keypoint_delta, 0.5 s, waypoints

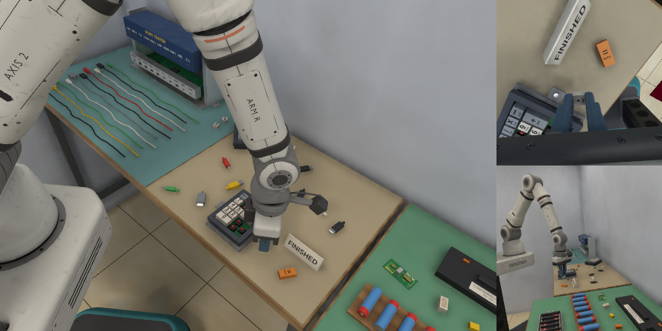R 59 612 411, 0 100 0, -12 0 -99, 16. Base. Camera 1479, 3 69 72, 100 -4 0

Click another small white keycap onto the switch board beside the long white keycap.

R445479540516499489485499512 B500500500
